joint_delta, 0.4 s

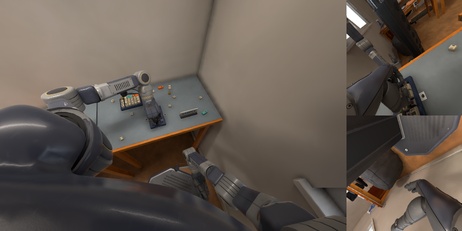R joints -29 20 -37 24 28 -109 8, 108 -149 656, -73 -62 27, -19 -19 -96, 96, tips 15 -12 123, 21 106 124, 4 106 125, -13 107 122, -28 104 102. L joints 60 68 -101 81 104 -92 -116, 367 252 836, 0 0 -100, 75 66 0, 7, tips 18 -31 106, 18 -63 108, 7 -43 74, -10 -40 63, -22 -40 58. Torso joints 592. Base. Camera 97 25 1438, 48 18 -86, 34 -94 0

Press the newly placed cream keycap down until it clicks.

L496497500495499501499493t500496500i501509500m500500501r499500503l500501501 B500500500
